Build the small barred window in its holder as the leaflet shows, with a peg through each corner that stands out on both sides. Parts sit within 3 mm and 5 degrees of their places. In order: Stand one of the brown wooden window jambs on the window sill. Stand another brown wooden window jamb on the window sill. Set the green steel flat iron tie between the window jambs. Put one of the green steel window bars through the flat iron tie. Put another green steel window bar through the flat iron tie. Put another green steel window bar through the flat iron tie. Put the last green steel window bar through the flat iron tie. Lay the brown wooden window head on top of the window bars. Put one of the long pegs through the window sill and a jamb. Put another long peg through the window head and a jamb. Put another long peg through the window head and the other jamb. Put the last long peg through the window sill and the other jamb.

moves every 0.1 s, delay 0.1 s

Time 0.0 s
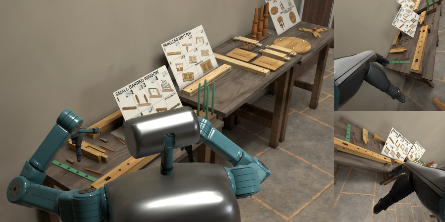C531 R523781621500600500475500597096t515488623i521606624m504606625e587778591 L418758600500600500525500403096t515512623i521394624m504394625e384759541

hold
L497500496501502499500e493499490
L491499489503505497500e486500476
L482499479506508495500
L476499471509511493500
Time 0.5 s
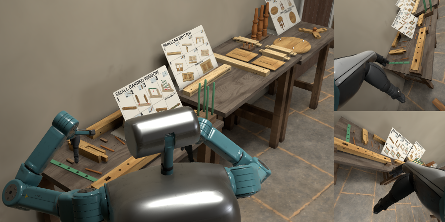C531 R523781621500600500475500597096t515488623i521606624m504606625e587778591 L416758597503600503520502402096t515512623i521394624m504394625e381759537

L474498467510511494500
L476497468510509496500e487505434
L479497471509508497500e497512446
L478498471510507499500e507524457
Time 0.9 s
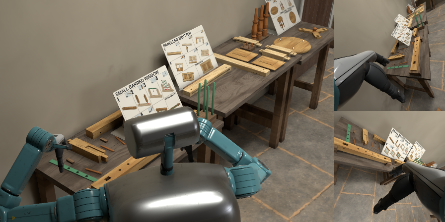C531 R523781621500600500475500597096t515488623i521606624m504606625e587778591 L406757585511598516507516401096t515512623i521394624m504394625e373762510

L475498467511504502500e516536467
L472498464512502504500
L472498463511500506500
L473499465510498507500
